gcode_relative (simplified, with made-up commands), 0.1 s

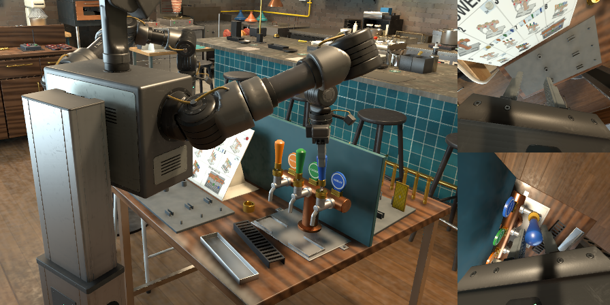R 500 -371 308, 4 -11 -99, -93 -36 0, 30. L 610 262 311, 0 0 -100, -86 -51 0, 44. Base. Camera -696 -880 817, 76 54 -36, 59 -81 2

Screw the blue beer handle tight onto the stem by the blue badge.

T1 G91 G1 X0.0 Y-1.2 Z-1.2 A1.8 B0.6 C0.0 S21.4
